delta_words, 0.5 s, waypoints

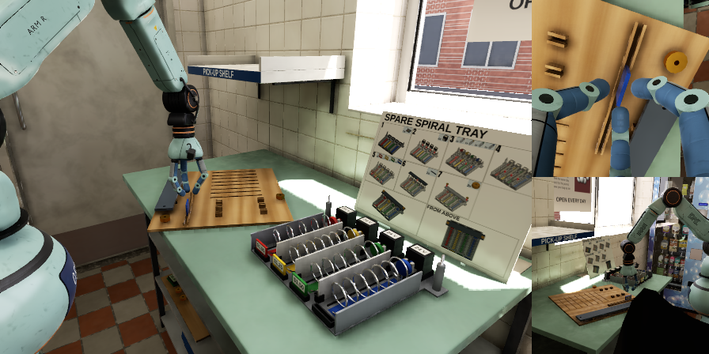R -223 364 875, 2 99 -13, -99 3 11, 24, tips 0 -20 147, 18 10 147, -17 10 146. Base. Camera 451, 0 35 94, 100 0 0

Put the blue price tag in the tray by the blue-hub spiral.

R left 14 down 20 away 14 ccw 12 tipleft 2 open 1t500500500i500500500m499501500 B501500500
